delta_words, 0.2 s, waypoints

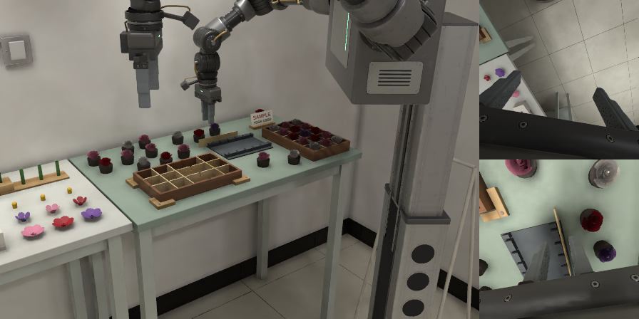R -108 627 1790, 0 100 0, -57 0 82, 30. L -171 285 966, 0 100 0, 2 0 -100, 110. Base. Camera 738, 0 40 92, 100 -1 0

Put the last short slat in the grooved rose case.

R right 23 down 20 away 16 close 13 L right 0 B500500500
